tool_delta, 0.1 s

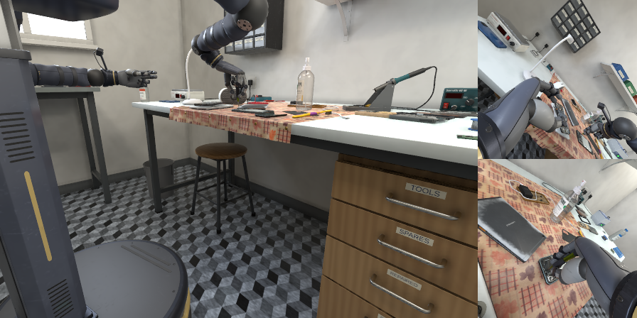R -7 35 986, 13 99 2, 99 -13 -1, 3, tips 14 38 124, 24 56 126, 6 55 125, -10 43 56, -22 42 51. L -382 -48 1110, 97 0 -24, -24 0 -97, 35, tips 15 -22 124, 24 -72 125, 6 -72 125, -10 -40 66, -22 -39 59. Base. Camera 856, 0 29 96, 100 0 0

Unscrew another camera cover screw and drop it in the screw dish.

R499498501501499505497t501510497i498492497m500498499r500500500l501499500 L500500500500500500499t500500500i500500500m500500500r500500500l500500499 B500500500
